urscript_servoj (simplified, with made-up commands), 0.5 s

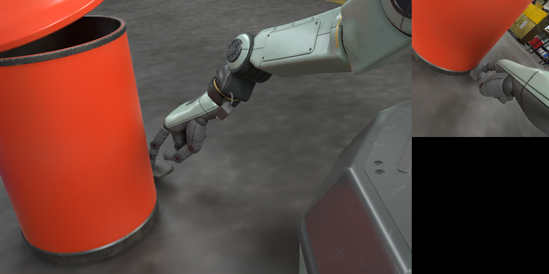R joints 27 13 59 32 -41 -52, 603 -161 40, 5 1 -100, 99 11 5, 0, tips 42 93 114, 38 139 142, 7 48 77, -13 45 71. Torso joints 78. Camera 169 405 475, 50 -73 -47, -85 -52 -10
servoj([0.4664, 0.2215, 1.0277, 0.5662, -0.7213, -0.8992])
rq_move(255)
set_thumb([0.042, 0.093, 0.114])
set_index([0.038, 0.139, 0.142])
set_middle([0.007, 0.048, 0.077])
set_ring([-0.013, 0.045, 0.071])
set_torso([0.078])

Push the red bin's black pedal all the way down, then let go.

servoj([0.4517, 0.2732, 0.8715, 0.5531, -0.6537, -0.9160])
set_index([0.036, 0.128, 0.147])
set_middle([0.007, 0.048, 0.078])
set_torso([0.077])
